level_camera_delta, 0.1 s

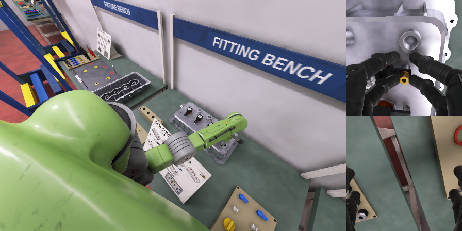R 460 637 -286, 0 100 0, -45 0 89, 126, tips 18 -74 147, 18 74 147, -18 74 147, -18 -74 147. L 319 704 329, 9 99 10, -73 13 -67, 11, tips 18 13 146, 18 -14 146, -18 -13 147, -18 14 147. Base. Head 38 53. Camera 804, 0 80 60, 100 0 0

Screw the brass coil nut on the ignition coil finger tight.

R500500500500500500500i500500500m500500500 L500501500500500500492t500495500i500505500m500498500r500500499 B500500500 E499500
